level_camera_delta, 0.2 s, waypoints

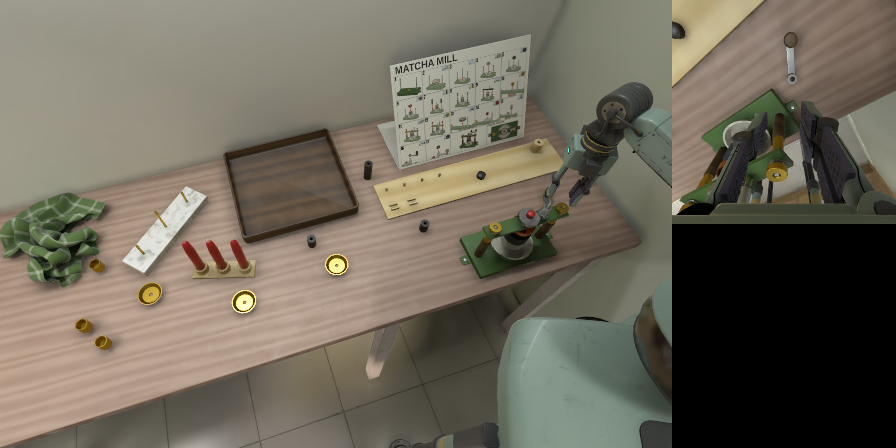R 522 809 557, -3 99 -10, 96 0 -29, 39. Base. Camera 941, -1 86 51, 100 1 0

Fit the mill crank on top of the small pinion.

R514544514499492501500 B500500500
